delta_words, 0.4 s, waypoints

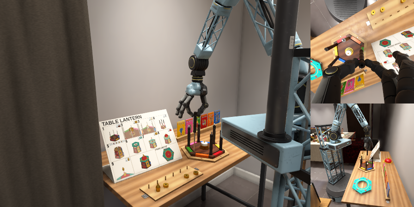R 217 315 1178, -5 100 -1, -98 -5 -18, 12, tips 0 -20 175, 30 94 176, 0 15 178, -30 94 176. Base. Camera 1377, 0 21 98, 100 2 0

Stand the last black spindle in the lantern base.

R left 2 down 61 tipaway 0 close 11t500512495i500500500m500481491r500500500 B500500500
